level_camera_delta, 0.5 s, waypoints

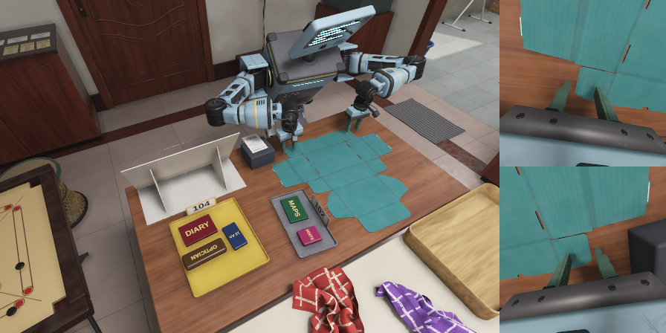R 166 883 946, 7 100 3, -92 7 -38, 44. L 492 879 1080, -6 100 -2, -92 -6 -38, 44. Base. Camera 916, -1 73 69, 100 2 0

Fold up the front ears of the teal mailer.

R500525500 L495529500499500500500 B500500500
